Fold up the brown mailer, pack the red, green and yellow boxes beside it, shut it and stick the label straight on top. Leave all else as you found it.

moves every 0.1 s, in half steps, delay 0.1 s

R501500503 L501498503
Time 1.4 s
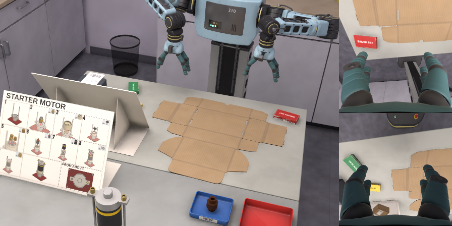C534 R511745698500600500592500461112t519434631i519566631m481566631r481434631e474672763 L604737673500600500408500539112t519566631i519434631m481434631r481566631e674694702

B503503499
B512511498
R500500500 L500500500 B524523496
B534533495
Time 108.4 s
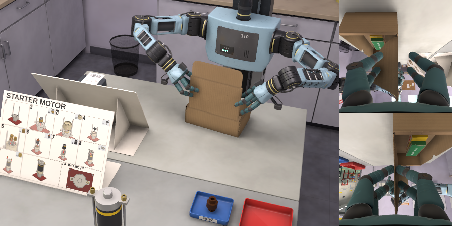C534 R533742643572561467542500591000t519492627i519507627m481511627r481492628e474714736 L582741620439575526457496410053t519535631i519466631m481454630r481535631e671724654

L552458445468498472500m500510501
L516426441467496477500i500499500
L485398438470496481500
Rt500510496i500483491m500485492r500518490 L468386442469496482500
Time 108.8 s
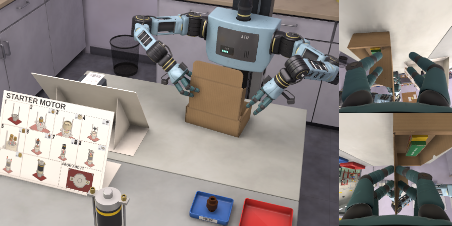C534 R533742643572561467542500591000t519492627i519507627m481511627r481493628e474714735 L588733610449585512457487411054t519535631i519465631m481463631r481535631e667717652

Rt500511495i500481490m500483491r500519489 L453384455467494481500
Rt500512494i500480488m500482489r500521487 L440386471464492479500e404414498
L424392492460490477500
L414402509457488477500
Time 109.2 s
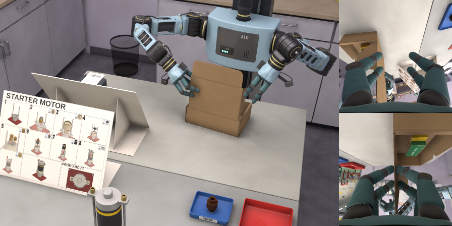C534 R533742643572561467542500591000t519492627i519507627m481511627r481492628e474714735 L582718604457590498458477412054t519535631i519465631m481464631r481535631e656708650

L401420529459488476500
L390440546462488478500
L383458560465488480500
L381474571470488481500
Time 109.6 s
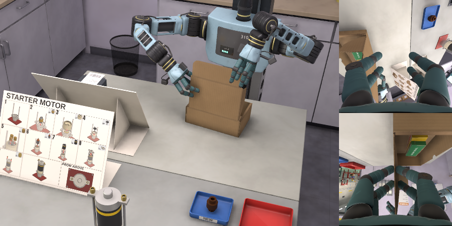C534 R533742643572561467542500591000t519492627i519507627m481511627r481492628e474714735 L564705608471592474459464416054t519535631i519465631m481464631r481535631e638695654

L383484579475488484500e400460538
R501502503 L394490584481490485500
R503502507494500501500 L436496589
R505502510490500505500 L484500592491498496500
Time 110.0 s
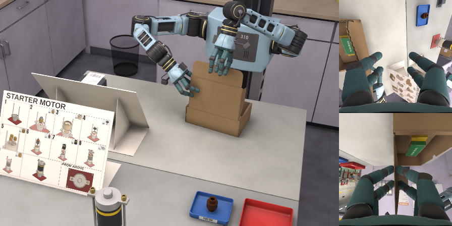C534 R533742643572561467542500591000t519492627i519507627m481511627r481492628e474714735 L549703618480591463461458418054t519535631i519465631m481464631r481535631e626690658

R507502514482500510500 L526510597492500502500
R511504519476500511500 L547520601492500505500e572504480
R510506521472500513500i500480489r500520488 L555538604495500504500
R510506521471500512500 L552556600500500500500
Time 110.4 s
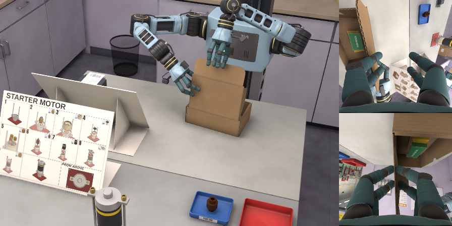C534 R534742645569561461542511590000t519492627i519507627m481512627r481493628e473713739 L551704633480588458462453420053t519535631i519466631m481466631r481535631e629689658

R507506519472500513500 L543568585513500494500m500497500
R506506516476500511500 L534574565525500487500i500497501e524518489
R506506513479500510500m500479488r500518489 L526574545538500482500m500496501e509512494
R506504513480500509500 L519572534545500479500i500497501e497514493
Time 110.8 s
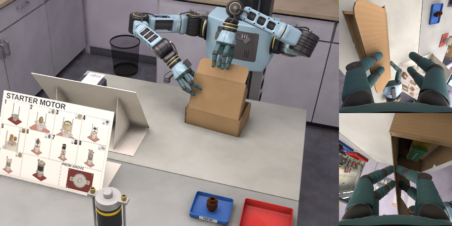C534 R535744648565560452540526588000t519491628i519506627m481513627r481495627e471714744 L557714646482591463461459418053t519535631i519466631m481467631r481535631e637691655

R506502513483500508500m500477487r500516490 L514570523547502478500m500494501
R505500510485500505500t500514493 L510568514547502478500i500495500m500493501
R505498510488502504500m500476486 L507566507545502479500i500494500e475528491
R505498508491502503500 L505562503542500479500m500493500e474520495
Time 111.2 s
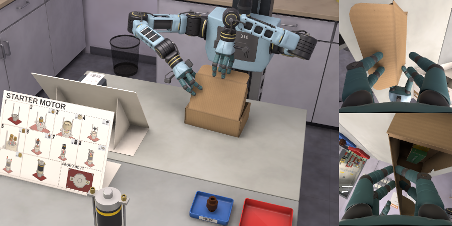C534 R536745649562558447538537585000t518491628i519506627m481514627r481495627e470714748 L559724650493599487457485411053t519535631i519466631m481467631r481535631e636694654

R503498507493502503500r500515491 L500556496534500484500m500493500e476518497
R502496504 L498546492525500487500
L498532489514500493500
Li500499501
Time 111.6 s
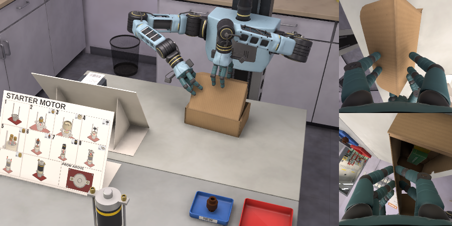C534 R536745650561557444538541583000t518491628i519506627m481513627r481495627e469714750 L559732650503600505457506410057t519535631i519462631m481461631r481535631e632697654

Li500500501m500500501
L503506499i500501501m500501500
Li500502501m500502500
Li500503500m500503500
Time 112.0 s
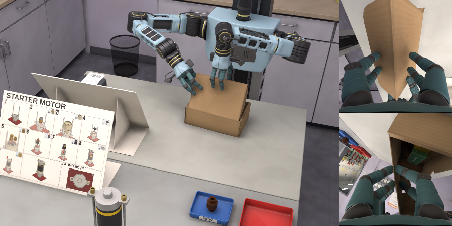C534 R536745650561557444538541583000t518491628i519506627m481513627r481495627e469714750 L559734650504600508457509410058t519535631i519461631m481460631r481535631e630698653

Lm500503500
Li500503500m500504500
Li500503500
Ri500482490 Li500503501m500504500
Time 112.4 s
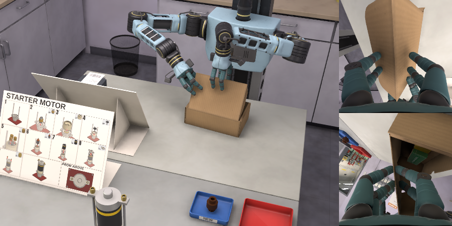C534 R536745650561557444538541583000t518491628i519506627m481513627r481495627e469714750 L559734650504600507457509410056t519535631i519463631m481463631r481535631e630698653

Li500503501
hold
Lm500503500
hold
